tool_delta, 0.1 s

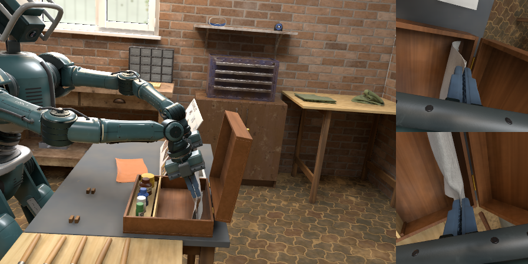R 29 485 1010, 40 92 1, 92 -40 3, 3. L 25 485 1220, 40 92 1, 91 -40 2, 2. Base. Camera 1404, 2 28 96, 100 -7 0

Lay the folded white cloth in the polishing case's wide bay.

R501471517515500500497 L500471517515500500498 B500500500
